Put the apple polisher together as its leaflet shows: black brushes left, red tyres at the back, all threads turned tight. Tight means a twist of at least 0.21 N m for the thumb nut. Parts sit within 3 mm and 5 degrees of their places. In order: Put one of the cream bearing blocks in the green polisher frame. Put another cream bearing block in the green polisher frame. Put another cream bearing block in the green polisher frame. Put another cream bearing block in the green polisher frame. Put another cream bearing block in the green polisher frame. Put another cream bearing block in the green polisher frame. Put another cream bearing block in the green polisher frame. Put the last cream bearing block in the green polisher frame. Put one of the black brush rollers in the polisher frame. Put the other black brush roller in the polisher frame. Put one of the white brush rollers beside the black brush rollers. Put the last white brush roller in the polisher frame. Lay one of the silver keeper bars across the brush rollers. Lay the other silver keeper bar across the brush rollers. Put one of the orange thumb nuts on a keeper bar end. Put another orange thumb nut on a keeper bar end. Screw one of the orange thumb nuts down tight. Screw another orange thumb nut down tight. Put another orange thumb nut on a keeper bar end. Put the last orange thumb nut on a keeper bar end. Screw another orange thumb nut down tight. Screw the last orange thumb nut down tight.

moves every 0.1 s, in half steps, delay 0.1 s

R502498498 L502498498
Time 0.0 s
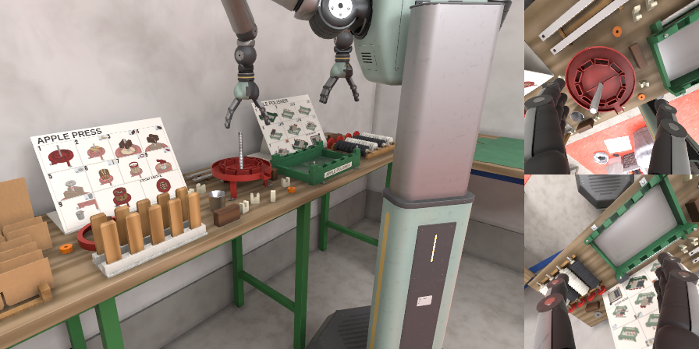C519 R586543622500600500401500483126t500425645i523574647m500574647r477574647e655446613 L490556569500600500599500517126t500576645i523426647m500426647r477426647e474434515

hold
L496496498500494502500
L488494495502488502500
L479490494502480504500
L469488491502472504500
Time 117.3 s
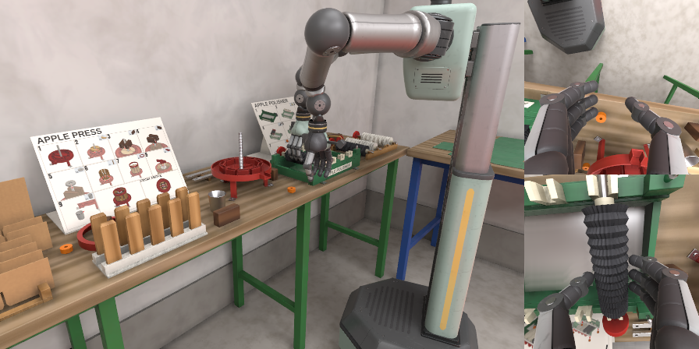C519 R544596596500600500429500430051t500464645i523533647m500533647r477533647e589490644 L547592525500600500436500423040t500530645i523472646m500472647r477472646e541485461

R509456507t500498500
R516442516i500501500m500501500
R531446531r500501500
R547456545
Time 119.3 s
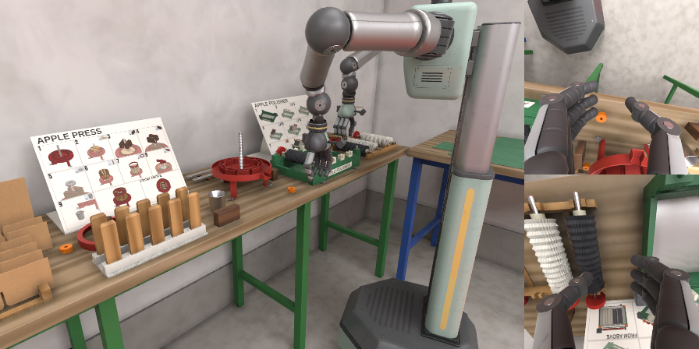C519 R607591661500600500427499432056t500463645i523536646m500536647r477536647e661485696 L547592526500600500436500423040t500530645i523472646m500472647r477472646e541485461

R538512536500502498500
R522508520
R509504507
R504500502
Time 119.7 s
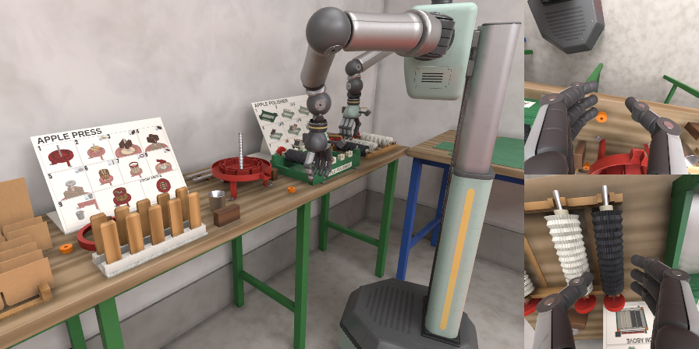C519 R612593666500600500426500432056t500463645i523536646m500536647r477536647e669486697 L547592526500600500436500423040t500530645i523472646m500472647r477472646e541485461

hold
hold
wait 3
R498498496
hold
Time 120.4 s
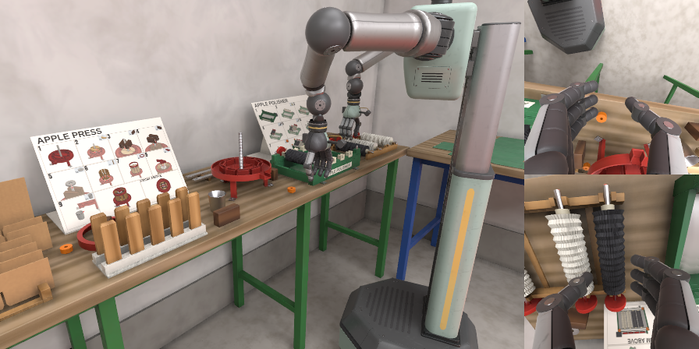C519 R612593667500600500426500432056t500463645i523536646m500536647r477536647e669486697 L547592526500600500436500423040t500530645i523472646m500472647r477472646e541485461

hold
hold
R502506498
R502514496
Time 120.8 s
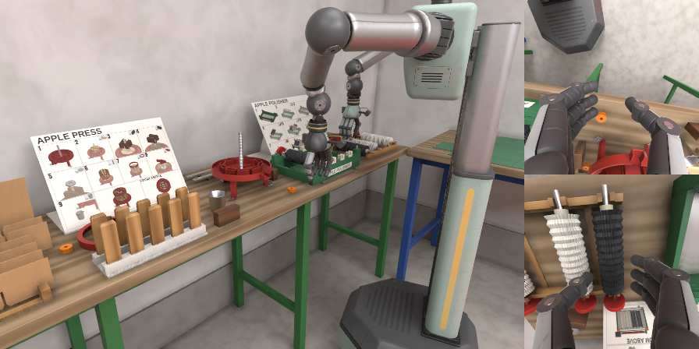C519 R612593666500600500426500432056t500463645i523536646m500536647r477536647e669486697 L547592526500600500436500423040t500530645i523472646m500472647r477472646e541485461

R502524496
R500532498500500502500
R500534498
R502532498
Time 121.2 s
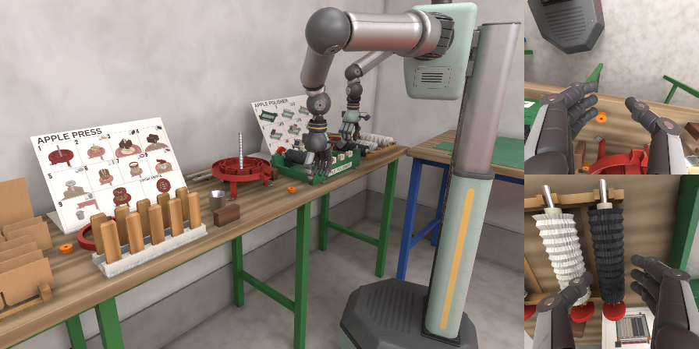C519 R612600666500600500426500432056t500463645i523536646m500536647r477536647e667488697 L547592526500600500436500423040t500530645i523472646m500472647r477472646e541485461

R502528500e494520499
R502524500t500502500i500498500m500498500r500498500e494522497
R502516498t500505500i500495500m500495500r500495500
R502510498t500508500i500492500m500491500r500491500
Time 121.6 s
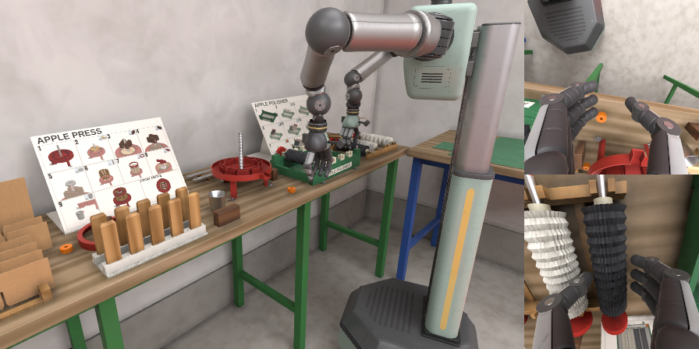C519 R612606666500600500426500432055t500463645i523535647m500535647r477535647e666492697 L547592526500600500436500423040t500530645i523472646m500472647r477472646e541485461

R500504498t500499500i500489500m500489500r500489500
Rt500503500i500499500m500499500r500499500
Rt500511498i500499499m500499499r500499499
Rt500519496i500498499m500497499r500497499
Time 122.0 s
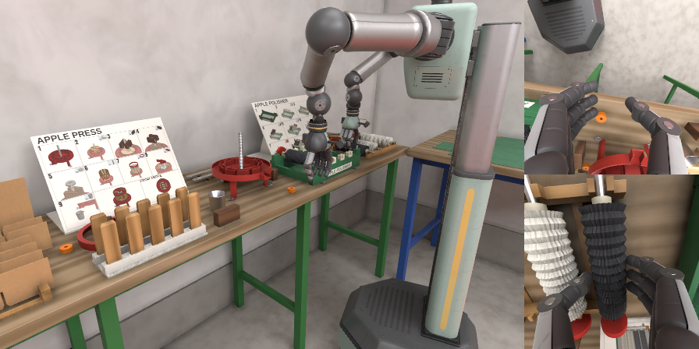C519 R612606666500600500426500432050t500463645i523530647m500530647r477530647e666493696 L547592525500600500436500423040t500530645i523472646m500472647r477472646e541485461

Rt500519496i500495499m500495499r500495499
Ri500491498m500491498r500492498
Rt500517496r500491498
hold
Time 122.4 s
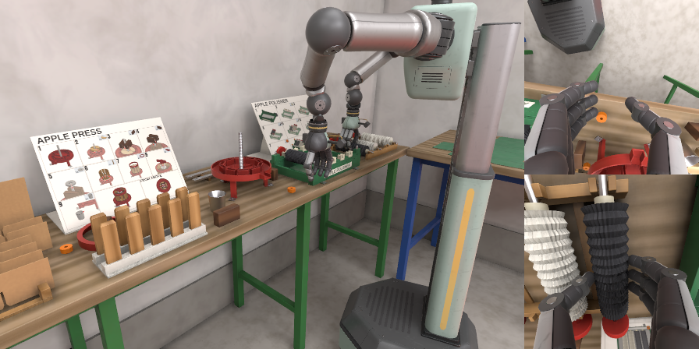C519 R612606666500600500426500432047t500466645i523531646m500531646r477531646e666493696 L547592526500600500436500423040t500530645i523472646m500472647r477472646e541485461

hold
R500496498
R500490498
R500482498
R500468498
R500446496
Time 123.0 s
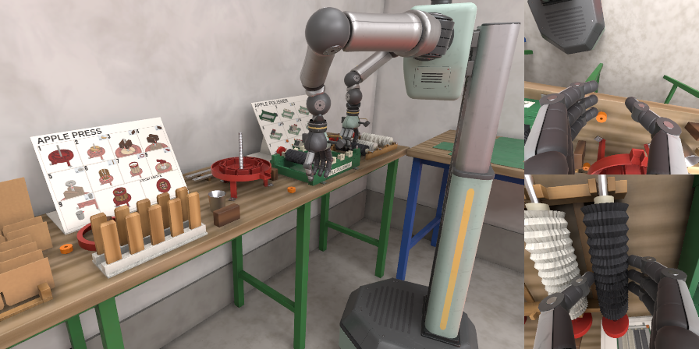C519 R612604666500600500426500432047t500466645i523531646m500531646r477531646e667492697 L547592526500600500436500423040t500530645i523472646m500472647r477472646e541485461

R497426492
R486418480498500502500
R473422467495500506500
R459434449493500507500
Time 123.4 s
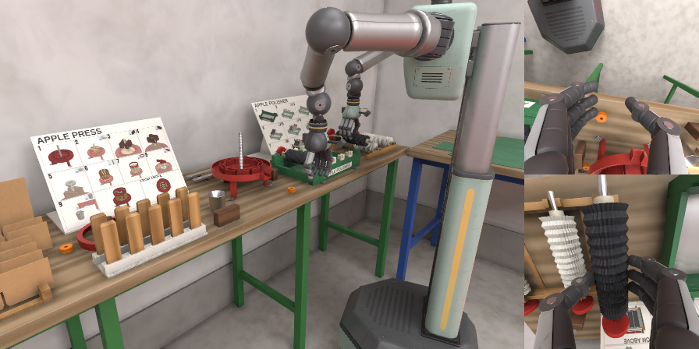C519 R611591664499600499426498432047t500466645i523531646m500531646r477531646e669488697 L547592526500600500436500423040t500530645i523472646m500472647r477472646e541485461

R449444434493500509500e452474499
R442454425491498509500
R438458423489498511500
R438468419489498513500
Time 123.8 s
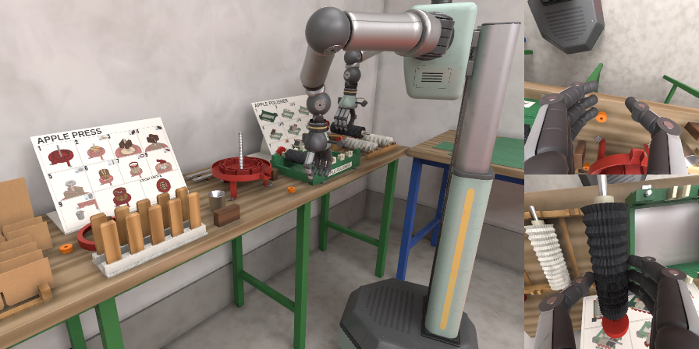C519 R600579651493600493427490432047t500466645i523531646m500531646r477531646e661483696 L547592526500600500436500423040t500530645i523472646m500472647r477472646e541485461

R438478419491498513500
R438490419489498511500e424500482
R436498419489498511500e429504484
R434504418489498513500e432512481
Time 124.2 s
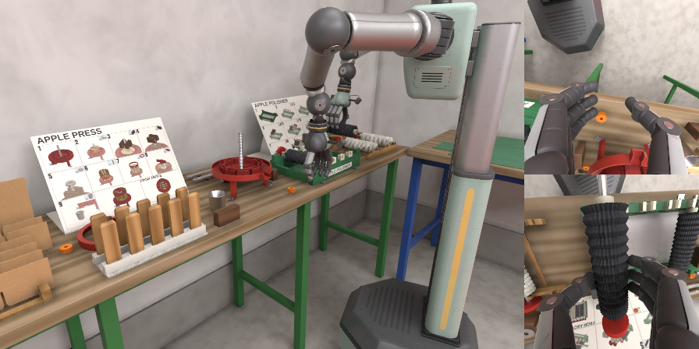C519 R586575633485598485429479432047t500466645i523531646m500531646r477531646e646483694 L547592526500600500436500423040t500530645i523472646m500472647r477472646e541485461

R435506417489498513500e428520474
R438510419489498513500e432524475
R440512423489498513500e441524473
R449522436491500511500e449530472
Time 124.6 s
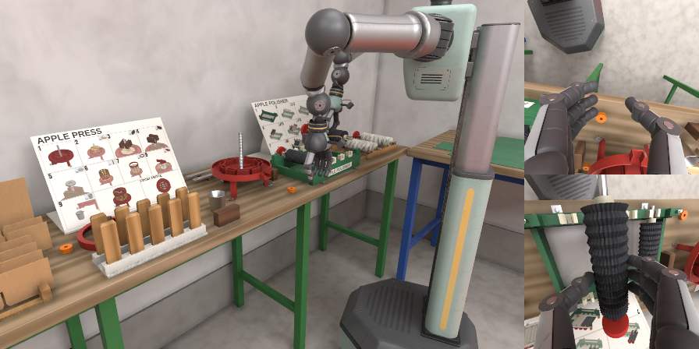C519 R572577615477594477433467434047t500466645i523531646m500531646r477531646e631486688 L547592525500600500436500423040t500530645i523472646m500472647r477472646e541485461

R461530450493500509500e460534476
R477526469495500506500
R490518485498500504500
R498508496
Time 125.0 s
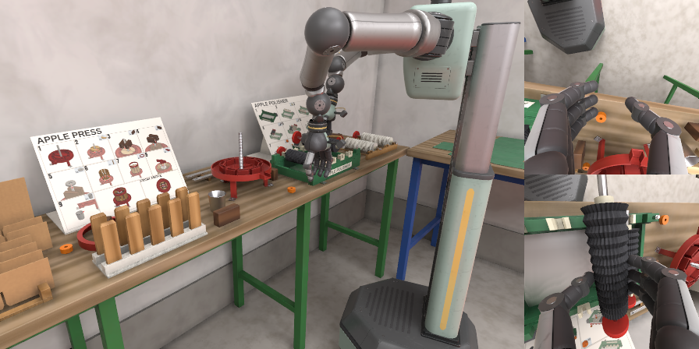C519 R562583603471592472435460435047t500466645i523531646m500531646r477531646e621492683 L547592525500600500436500423040t500530645i523472646m500472647r477472646e541485461

hold
hold
R504498500
hold
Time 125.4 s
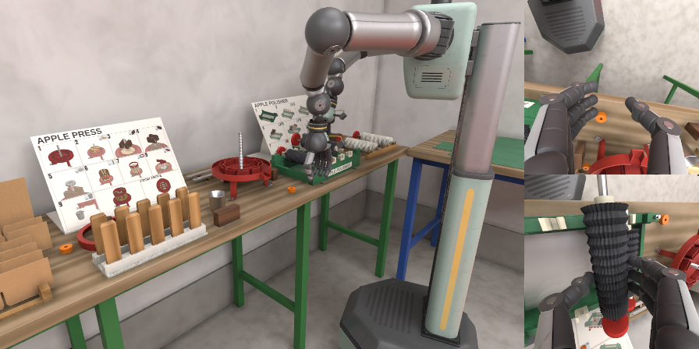C519 R562584602471591471435459436047t500466645i523531646m500531646r477531646e621494682 L547592525500600500436500423040t500530645i523472646m500472647r477472646e541485461

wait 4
R504496500
R504496502
hold
hold
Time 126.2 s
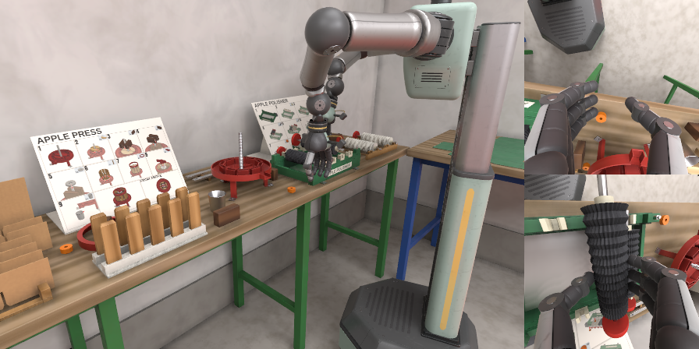C519 R562584602471591471435459436047t500466645i523531646m500531646r477531646e621494682 L547592525500600500436500423040t500530645i523472646m500472647r477472646e541485461

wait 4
R498498504
R491500511
R482504520
R477510526
